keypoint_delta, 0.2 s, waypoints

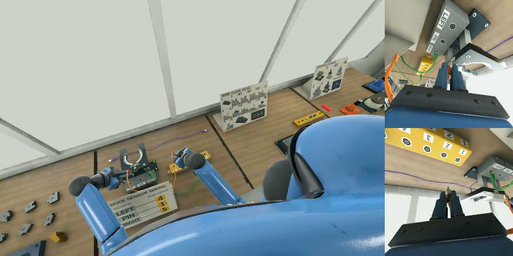R -93 726 328, -50 74 45, -58 9 -81, 13. L -345 736 227, 37 81 45, -70 -7 71, 13. Base. Camera 1739, 0 81 59, 100 0 0

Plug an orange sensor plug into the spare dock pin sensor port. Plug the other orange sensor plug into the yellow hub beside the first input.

R490536491487507476502502496 L511534497519497489502493507 B500500500
